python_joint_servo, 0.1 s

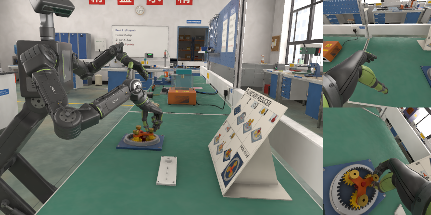R joints 32 40 -32 111 46 -76 12, 488 -179 67, 0 1 -100, 87 49 1, 17, tips 14 30 124, 24 63 125, 7 61 125, -10 40 62, -21 39 56. L joints 22 69 0 127 74 -73 62, 438 272 254, 12 -53 -84, -98 -21 -1, 96, tips 15 12 123, 21 -106 124, 4 -106 125, -13 -107 122, -28 -104 102. Torso joints 404. Base. Camera 399 -1332 399, 11 97 -20, 99 -11 2
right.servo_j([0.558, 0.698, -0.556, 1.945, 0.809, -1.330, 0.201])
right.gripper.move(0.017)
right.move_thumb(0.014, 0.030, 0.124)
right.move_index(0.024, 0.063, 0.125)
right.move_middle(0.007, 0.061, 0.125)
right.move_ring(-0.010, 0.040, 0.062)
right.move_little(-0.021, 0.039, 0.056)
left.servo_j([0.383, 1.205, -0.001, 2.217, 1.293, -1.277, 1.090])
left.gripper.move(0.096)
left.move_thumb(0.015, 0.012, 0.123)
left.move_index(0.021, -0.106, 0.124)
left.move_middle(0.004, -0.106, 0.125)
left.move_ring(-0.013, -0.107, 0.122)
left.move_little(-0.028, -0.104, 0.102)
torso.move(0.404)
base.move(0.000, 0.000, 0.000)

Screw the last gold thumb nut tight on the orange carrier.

right.servo_j([0.547, 0.676, -0.558, 1.975, 0.711, -1.373, 0.329])
right.gripper.move(0.003)
right.move_thumb(0.018, 0.052, 0.116)
right.move_index(0.022, 0.053, 0.122)
right.move_middle(0.006, 0.050, 0.121)
right.move_ring(-0.010, 0.040, 0.059)
right.move_little(-0.020, 0.040, 0.055)
